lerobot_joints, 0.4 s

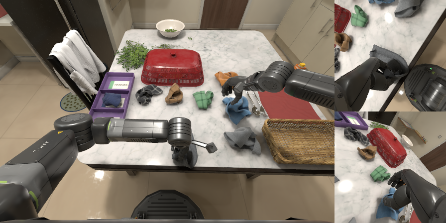R joints 86 62 -98 103 65 -45 32, 513 -273 160, 0 0 -100, 94 34 0, 40, tips 15 20 124, 21 74 125, 4 74 125, -12 75 122, -28 77 109. L joints 58 11 -90 105 46 -89 69, 287 -55 42, -41 18 -90, -82 36 44, 3, tips 17 -47 121, 21 -65 125, 4 -67 124, -13 -63 121, -28 -65 109. Torso joints 321. Base. Head 0 52. Camera 78 -2 644, 60 0 -80, 0 -100 0
{"right_j1.pos": 85.8, "right_j2.pos": 62.1, "right_j3.pos": -98.2, "right_j4.pos": 103.4, "right_j5.pos": 65.4, "right_j6.pos": -44.8, "right_j7.pos": 31.6, "right_grip.pos": 41, "right_thumb_x.pos": 14.5, "right_thumb_y.pos": 19.5, "right_thumb_z.pos": 124.3, "right_index_x.pos": 21.1, "right_index_y.pos": 73.8, "right_index_z.pos": 125.2, "right_middle_x.pos": 3.9, "right_middle_y.pos": 74.4, "right_middle_z.pos": 125.1, "right_ring_x.pos": -12.3, "right_ring_y.pos": 74.9, "right_ring_z.pos": 121.8, "right_little_x.pos": -28.0, "right_little_y.pos": 76.9, "right_little_z.pos": 109.5, "left_j1.pos": 57.6, "left_j2.pos": 11.2, "left_j3.pos": -89.6, "left_j4.pos": 105.5, "left_j5.pos": 46.5, "left_j6.pos": -88.7, "left_j7.pos": 69.3, "left_grip.pos": 3, "left_thumb_x.pos": 16.8, "left_thumb_y.pos": -47.3, "left_thumb_z.pos": 121.4, "left_index_x.pos": 21.3, "left_index_y.pos": -64.6, "left_index_z.pos": 125.4, "left_middle_x.pos": 4.3, "left_middle_y.pos": -66.5, "left_middle_z.pos": 123.9, "left_ring_x.pos": -12.8, "left_ring_y.pos": -62.5, "left_ring_z.pos": 121.3, "left_little_x.pos": -28.0, "left_little_y.pos": -64.5, "left_little_z.pos": 109.5, "t1.pos": 320.6, "forward.pos": 0.0, "left.pos": 0.0, "turn_left.pos": 0.0, "pan.pos": 0.0, "tilt.pos": 51.9}

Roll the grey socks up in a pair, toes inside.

{"right_j1.pos": 85.8, "right_j2.pos": 62.1, "right_j3.pos": -98.2, "right_j4.pos": 103.4, "right_j5.pos": 65.4, "right_j6.pos": -44.8, "right_j7.pos": 31.6, "right_grip.pos": 41, "right_thumb_x.pos": 14.7, "right_thumb_y.pos": 19.9, "right_thumb_z.pos": 124.3, "right_index_x.pos": 21.1, "right_index_y.pos": 73.9, "right_index_z.pos": 125.1, "right_middle_x.pos": 3.9, "right_middle_y.pos": 74.5, "right_middle_z.pos": 125.1, "right_ring_x.pos": -12.3, "right_ring_y.pos": 75.0, "right_ring_z.pos": 121.7, "right_little_x.pos": -27.9, "right_little_y.pos": 76.3, "right_little_z.pos": 109.4, "left_j1.pos": 58.8, "left_j2.pos": 6.5, "left_j3.pos": -86.1, "left_j4.pos": 92.9, "left_j5.pos": 57.8, "left_j6.pos": -91.1, "left_j7.pos": 61.7, "left_grip.pos": 0, "left_thumb_x.pos": 19.3, "left_thumb_y.pos": -69.2, "left_thumb_z.pos": 109.4, "left_index_x.pos": 19.8, "left_index_y.pos": -45.6, "left_index_z.pos": 119.3, "left_middle_x.pos": 4.3, "left_middle_y.pos": -62.2, "left_middle_z.pos": 122.9, "left_ring_x.pos": -12.8, "left_ring_y.pos": -61.5, "left_ring_z.pos": 121.3, "left_little_x.pos": -28.0, "left_little_y.pos": -63.5, "left_little_z.pos": 109.5, "t1.pos": 320.6, "forward.pos": -0.2, "left.pos": 0.2, "turn_left.pos": 0.0, "pan.pos": -0.1, "tilt.pos": 51.8}
